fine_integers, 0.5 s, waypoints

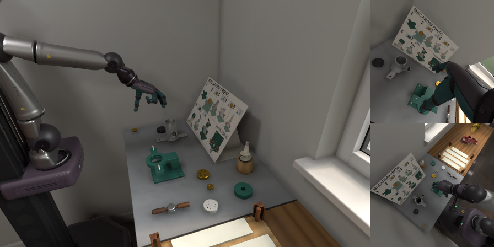R 485 21 276, 0 0 -100, 100 0 0, 96, tips 15 -12 123, 24 105 124, 6 106 125, -10 40 66, -21 39 60. Base. Camera 403 -882 700, 22 84 -50, 96 -28 -5
48517,2150,27592,22212,22212,-18,9600,1505,-1228,12299,2372,10538,12435,609,10630,12534,-1017,4006,6632,-2146,3927,5957,0,0,0

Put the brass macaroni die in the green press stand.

53140,-3337,24356,22214,22210,-7,7509,1518,199,12448,2372,9038,12535,607,9206,12541,-1020,4006,6619,-2122,3937,5957,-38,-53,0
